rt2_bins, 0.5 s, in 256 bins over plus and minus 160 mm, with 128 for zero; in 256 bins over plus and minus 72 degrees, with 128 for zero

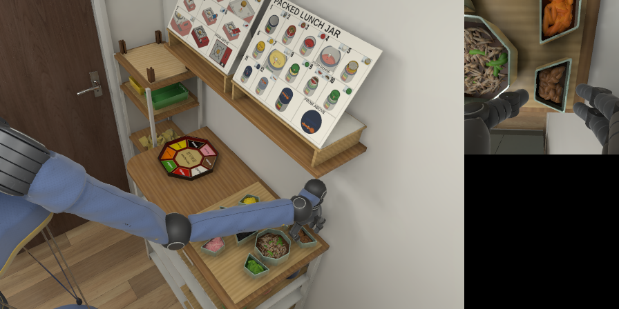R 701 -822 80, 0 0 -100, 89 -45 1, 68, tips 0 -30 177, 15 60 178, -15 60 178. Base. Camera -258 -966 1369, 65 32 -69, 48 -88 4

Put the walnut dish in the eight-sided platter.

0 129 128 107 128 128 128 141 128 128 128 128 128 128 128 128 128 128 128 128
